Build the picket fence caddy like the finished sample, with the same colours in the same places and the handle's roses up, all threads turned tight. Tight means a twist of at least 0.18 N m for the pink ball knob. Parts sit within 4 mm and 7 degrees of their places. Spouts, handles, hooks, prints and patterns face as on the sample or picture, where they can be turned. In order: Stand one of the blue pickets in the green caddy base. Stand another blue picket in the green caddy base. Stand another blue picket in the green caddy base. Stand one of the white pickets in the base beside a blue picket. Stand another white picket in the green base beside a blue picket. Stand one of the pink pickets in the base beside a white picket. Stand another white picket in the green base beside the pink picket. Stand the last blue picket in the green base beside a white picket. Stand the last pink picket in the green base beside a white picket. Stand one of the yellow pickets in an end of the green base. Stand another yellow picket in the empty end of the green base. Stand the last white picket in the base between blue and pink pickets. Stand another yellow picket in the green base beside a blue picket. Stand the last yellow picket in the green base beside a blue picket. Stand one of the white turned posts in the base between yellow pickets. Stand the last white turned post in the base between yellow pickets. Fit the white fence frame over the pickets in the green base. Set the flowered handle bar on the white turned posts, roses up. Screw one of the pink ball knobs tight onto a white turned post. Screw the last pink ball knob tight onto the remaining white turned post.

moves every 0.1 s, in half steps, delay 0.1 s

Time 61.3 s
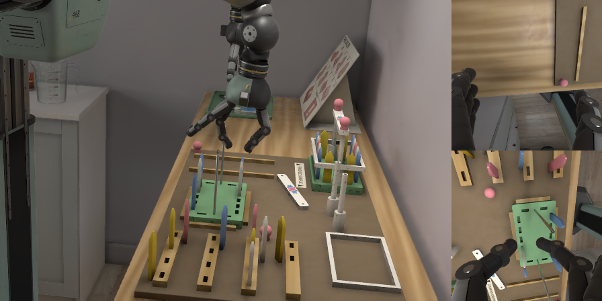C519 R513612581489599501401488508025t500478645i523602630m500520646r477600632e463511544 L514604727500600501475501403126t500576645i523426647m500426647r477426647e463518777

R530550412
R531562423
R526558441
R517540461
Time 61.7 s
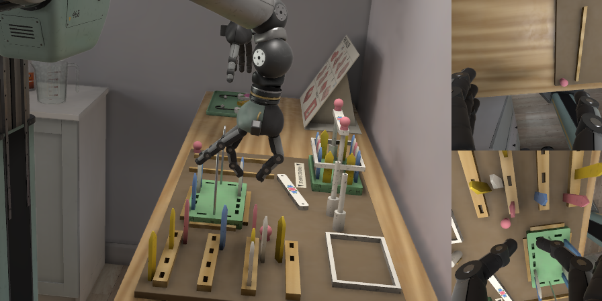C519 R520622562489599501401489509025t500478645i523602629m500520646r477600632e463518541 L514604728500600501475501403126t500576645i523426647m500426647r477426647e463518777

R506518481
hold
R496498498
hold
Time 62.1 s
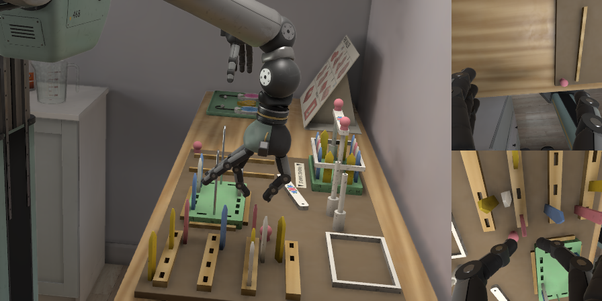C519 R523628557489599501401489509025t500478645i523602629m500520646r477600632e464522541 L514604728500600501475501403126t500576645i523426647m500426647r477426647e463518777

R498502499t500501500m500499500r500503497
R497510496500498500500t500505500m500496500
R497520494
R494526494502498501500t500505500m500496500r500503497
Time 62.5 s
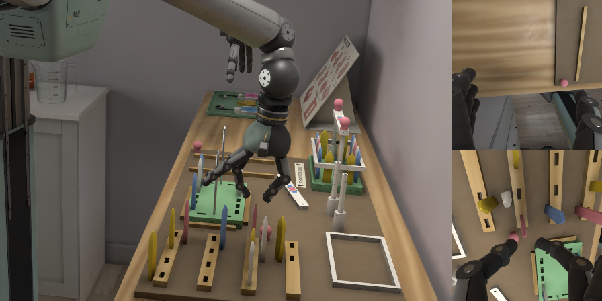C519 R523629557489599501401489508023t500479645i523602629m500519646r477600632e464522542 L514604728500600501475501403126t500576645i523426647m500426647r477426647e463518777

R495528497t500505500m500496500e506534501
R496520498t500505500m500496500e504530500
R496510498t500505500m500496500e504522502
R496502498t500505500m500496500
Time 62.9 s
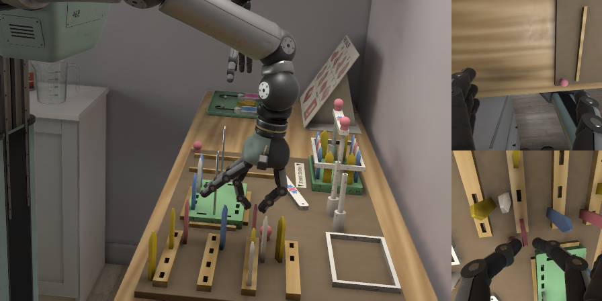C519 R522634556489599501401489507012t500485645i523602629m500515646r477599632e465527541 L514604728500600501475501403126t500576645i523426647m500426647r477426647e463518777

R496502498t500505500m500496500
Rt500505500m500496500
Rt500502500m500499500
Rt500504498i500499501m500492497r500503497
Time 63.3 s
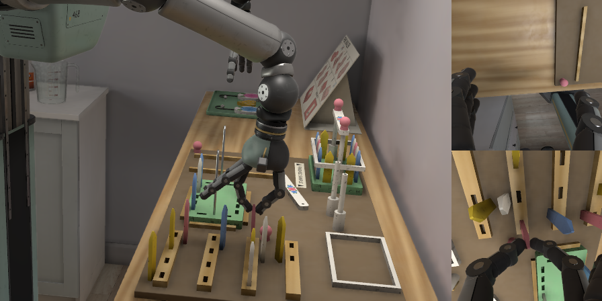C519 R522635556489599501401489507004t500490645i523602629m500511647r477599633e465529541 L514604728500600501475501403126t500576645i523426647m500426647r477426647e463518777

Rt500509495i500494505m500484492r500499500
Rt500513493m500478489r500497503
R496496500i500494505r500495504
R496484500t500513494i500494505r500496503
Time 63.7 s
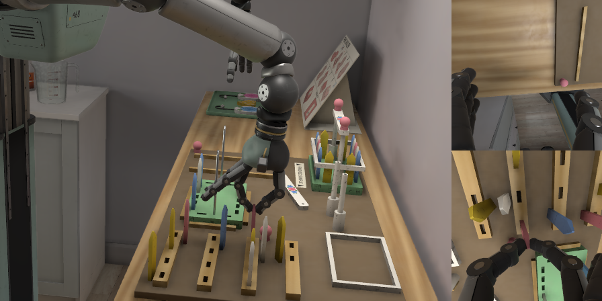C519 R522635556489599501401489507001t500491644i523598633m500509646r477595635e465529541 L514604728500600501475501403126t500576645i523426647m500426647r477426647e463518777

R498464499i500494505r500495503
R497434501i500493505r500496503
R496410507r500496502
R493404528r500495503e492440510
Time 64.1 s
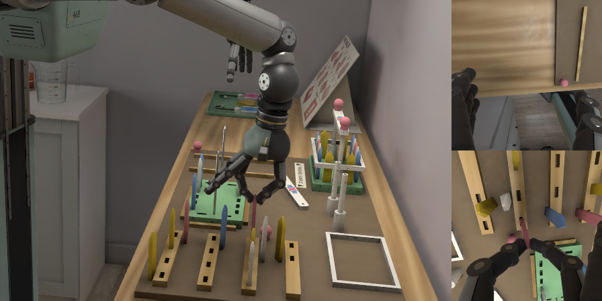C519 R522627556489599501401489507001t500491644i523592638m500509646r477590639e464524540 L514604728500600501475501403126t500576645i523426647m500426647r477426647e463518777

R488414555i500497502r500497502e498444520
R485448581i500496502r500496502
R485476597
R486494604e522490542
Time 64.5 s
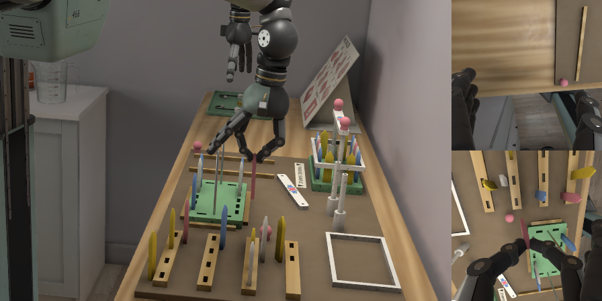C519 R521610567489599501401489508001t500491644i523587641m500509646r477586642e462513542 L514604728500600501475501403126t500576645i523426647m500426647r477426647e463518777

R486502604i500497502r500497501
R486518600i500496502r500496502
R484540596
R485564581i500499500r500496502
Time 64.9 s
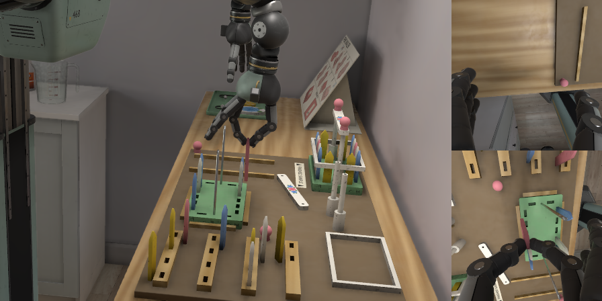C519 R518611589489599501401489508001t500491644i523583643m500509646r477582643e467513551 L514604728500600501475501403126t500576645i523426647m500426647r477426647e463518777

R490576563i500499500
R493564537i500498501
R495542513
R496520500i500497501
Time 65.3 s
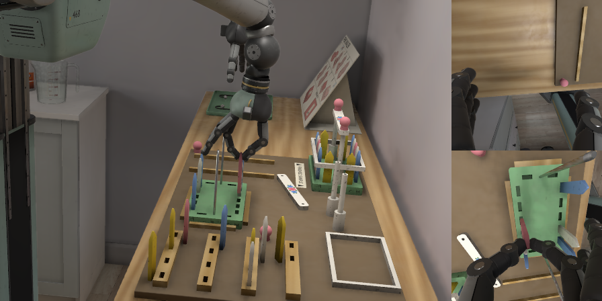C519 R516625604489599501401489507001t500491644i523580644m500509646r477578645e473522558 L515604728500600501475501403126t500576645i523426647m500426647r477426647e463517776

hold
hold
hold
hold
